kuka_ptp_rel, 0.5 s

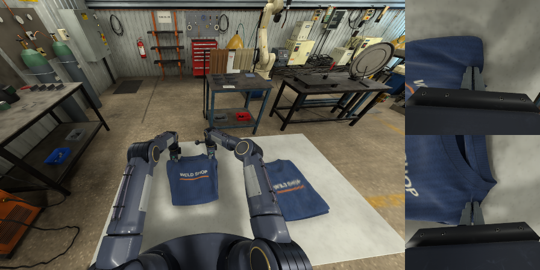R joints 3 83 24 40 -48 70 -67, 654 -123 828, -5 0 -100, 100 0 -5, 4. L joints -9 79 -13 45 -9 59 102, 651 117 828, -1 0 -100, 100 1 -1, 3. Torso joints 587. Base. Camera 59 -9 1607, 73 -7 -68, -10 -99 0

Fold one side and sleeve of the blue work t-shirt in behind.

R: PTP_REL {A1 1.48, A2 -14.72, A3 -1.16, A4 23.42, A5 -2.05, A6 -10.45, A7 10.10}
R: GRIP(0.0)
L: PTP_REL {A1 -5.08, A2 -12.93, A3 -1.90, A4 19.41, A5 -1.12, A6 -9.88, A7 2.52}
L: GRIP(0.0)
